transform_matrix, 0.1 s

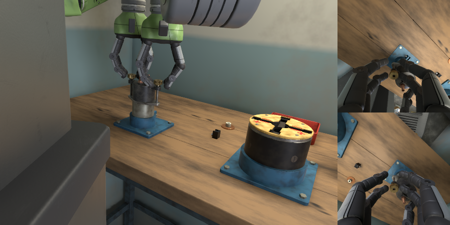R 420 -108 137, 0 1 -100, -16 99 1, 23, tips 18 -19 147, 18 20 146, -18 21 146, -18 -20 147. L 497 -26 138, 0 0 -100, 16 -99 0, 22, tips 18 19 147, 18 -19 147, -18 -20 146, -18 20 147. Camera -175 -173 274, 94 6 -34, 9 -99 7
right matrix: -0.987 -0.159 0.002 0.420 -0.159 0.987 0.006 -0.108 -0.003 0.005 -1.000 0.137; gripper: 0.023; thumb: 0.018 -0.019 0.147; index: 0.018 0.020 0.146; middle: -0.018 0.021 0.146; ring: -0.018 -0.020 0.147
left matrix: 0.987 0.160 0.001 0.497 0.160 -0.987 -0.002 -0.026 0.001 0.002 -1.000 0.138; gripper: 0.022; thumb: 0.018 0.019 0.147; index: 0.018 -0.019 0.147; middle: -0.018 -0.020 0.146; ring: -0.018 0.020 0.147

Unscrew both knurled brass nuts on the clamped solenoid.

right matrix: -0.983 -0.185 0.001 0.421 -0.185 0.983 0.006 -0.108 -0.002 0.006 -1.000 0.137; gripper: 0.014; thumb: 0.018 -0.014 0.147; index: 0.018 0.015 0.146; middle: -0.018 0.017 0.146; ring: -0.018 -0.015 0.147
left matrix: 0.983 0.186 0.000 0.497 0.186 -0.983 -0.001 -0.026 0.000 0.001 -1.000 0.138; gripper: 0.014; thumb: 0.018 0.014 0.147; index: 0.018 -0.014 0.147; middle: -0.018 -0.017 0.146; ring: -0.018 0.014 0.147
